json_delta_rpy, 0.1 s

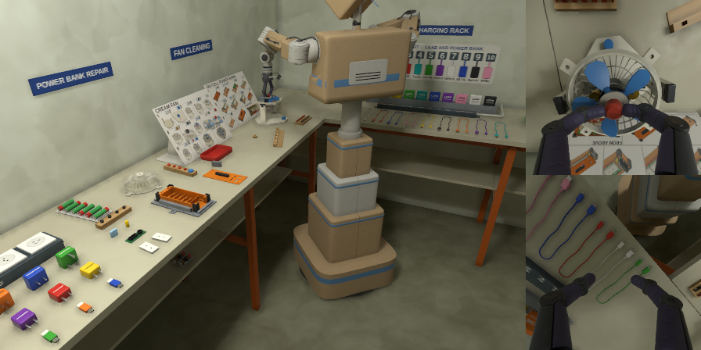R 310 -280 1047, 0 0 -100, 1 100 0, 52, tips 0 -35 146, 0 34 147. L 512 287 1002, 0 0 -100, -74 68 0, 19, tips 0 19 130, 0 -17 130. Base. Camera -1593 913 1587, 86 -23 -46, -28 -96 -4

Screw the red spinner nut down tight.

{"left": {"rotation": {"roll": 0.0, "pitch": 0.0, "yaw": -8.9}, "grip": 0.04}}
